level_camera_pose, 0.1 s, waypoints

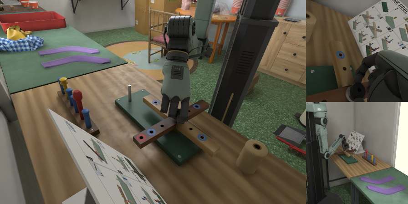R 89 360 427, -3 100 2, -10 1 -99, 10, tips 14 36 129, 31 78 131, 8 53 84, -14 50 75. Base. Camera 448, 3 59 81, 100 -5 0
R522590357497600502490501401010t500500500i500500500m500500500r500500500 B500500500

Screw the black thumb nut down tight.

R522590357497600502490502401001t510507496i494491496
